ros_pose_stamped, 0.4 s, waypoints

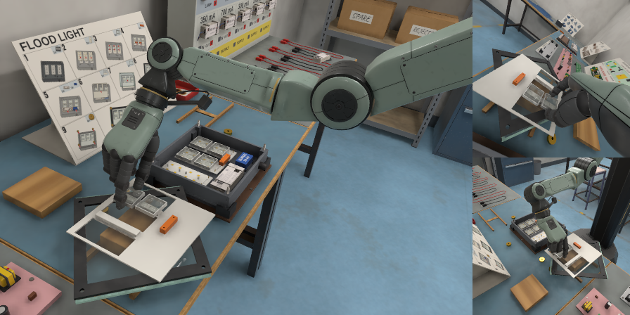R 681 285 70, 0 2 -100, -13 99 2, 9, tips 22 54 146, 28 112 151, 8 52 90, -13 48 80. Base. Camera 219 691 576, 42 -71 -57, -81 -58 13
pose: {position: {x: 0.6809, y: 0.2846, z: 0.0700}, orientation: {x: -0.067, y: 0.998, z: 0.009, w: 0.000}}
gripper: {position: 0.0087}
thumb: {thumb_x: 0.0216, thumb_y: 0.0544, thumb_z: 0.1460}
index: {index_x: 0.0280, index_y: 0.1120, index_z: 0.1512}
middle: {middle_x: 0.0078, middle_y: 0.0523, middle_z: 0.0895}
ring: {ring_x: -0.0134, ring_y: 0.0484, ring_z: 0.0799}
base: {forward: 0.0000, left: 0.0000, turn_left: 0.000}

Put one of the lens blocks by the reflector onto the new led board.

pose: {position: {x: 0.6810, y: 0.2846, z: 0.0746}, orientation: {x: -0.067, y: 0.998, z: 0.010, w: 0.000}}
gripper: {position: 0.0000}
thumb: {thumb_x: 0.0231, thumb_y: 0.0661, thumb_z: 0.1422}
index: {index_x: 0.0275, index_y: 0.1040, index_z: 0.1521}
middle: {middle_x: 0.0077, middle_y: 0.0523, middle_z: 0.0894}
ring: {ring_x: -0.0134, ring_y: 0.0484, ring_z: 0.0795}
base: {forward: -0.0010, left: 0.0000, turn_left: -0.001}
